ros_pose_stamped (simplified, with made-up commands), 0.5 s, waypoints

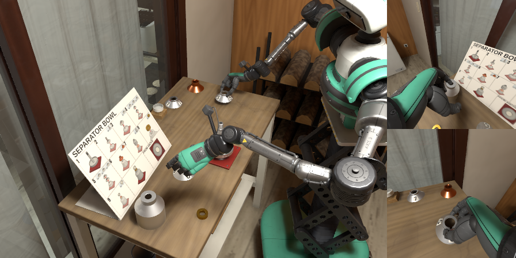R 440 -412 859, 52 30 -80, 49 -87 0, 23, tips 15 20 124, 15 73 125, 6 44 67, -10 41 60, -22 41 54. L 600 264 1035, 42 -47 -77, -75 -67 0, 34, tips 15 -13 124, 15 -80 125, 6 -43 74, -10 -40 66, -22 -39 59. Base. Camera 493 1097 1846, 5 -78 -63, -100 -6 -2
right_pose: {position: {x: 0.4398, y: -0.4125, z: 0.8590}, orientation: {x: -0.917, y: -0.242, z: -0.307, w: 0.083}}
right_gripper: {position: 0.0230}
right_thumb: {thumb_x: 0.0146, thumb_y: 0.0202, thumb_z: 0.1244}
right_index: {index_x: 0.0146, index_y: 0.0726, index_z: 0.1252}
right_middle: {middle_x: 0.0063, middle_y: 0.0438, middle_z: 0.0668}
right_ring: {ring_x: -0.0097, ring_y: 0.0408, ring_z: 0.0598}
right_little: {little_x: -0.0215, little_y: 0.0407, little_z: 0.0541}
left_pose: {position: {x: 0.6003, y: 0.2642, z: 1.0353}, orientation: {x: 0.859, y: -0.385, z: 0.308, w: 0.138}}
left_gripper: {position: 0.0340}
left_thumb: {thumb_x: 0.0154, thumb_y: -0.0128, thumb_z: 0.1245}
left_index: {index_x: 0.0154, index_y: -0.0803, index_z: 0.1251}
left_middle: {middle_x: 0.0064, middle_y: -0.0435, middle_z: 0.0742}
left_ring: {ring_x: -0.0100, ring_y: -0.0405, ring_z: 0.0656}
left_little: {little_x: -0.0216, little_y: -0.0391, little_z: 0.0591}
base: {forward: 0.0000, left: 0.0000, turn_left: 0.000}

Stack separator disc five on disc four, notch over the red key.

right_pose: {position: {x: 0.4457, y: -0.3138, z: 0.9145}, orientation: {x: -0.912, y: -0.260, z: -0.306, w: 0.089}}
right_gripper: {position: 0.0077}
right_thumb: {thumb_x: 0.0159, thumb_y: 0.0302, thumb_z: 0.1223}
right_index: {index_x: 0.0160, index_y: 0.0630, index_z: 0.1233}
right_middle: {middle_x: 0.0063, middle_y: 0.0448, middle_z: 0.0647}
right_ring: {ring_x: -0.0097, ring_y: 0.0423, ring_z: 0.0572}
right_little: {little_x: -0.0216, little_y: 0.0410, little_z: 0.0524}
left_pose: {position: {x: 0.6003, y: 0.2644, z: 1.0352}, orientation: {x: 0.859, y: -0.385, z: 0.308, w: 0.138}}
left_gripper: {position: 0.0342}
left_thumb: {thumb_x: 0.0156, thumb_y: -0.0123, thumb_z: 0.1245}
left_index: {index_x: 0.0154, index_y: -0.0807, index_z: 0.1251}
left_middle: {middle_x: 0.0064, middle_y: -0.0435, middle_z: 0.0743}
left_ring: {ring_x: -0.0100, ring_y: -0.0404, ring_z: 0.0652}
left_little: {little_x: -0.0211, little_y: -0.0384, little_z: 0.0584}
base: {forward: 0.0000, left: 0.0001, turn_left: 0.000}
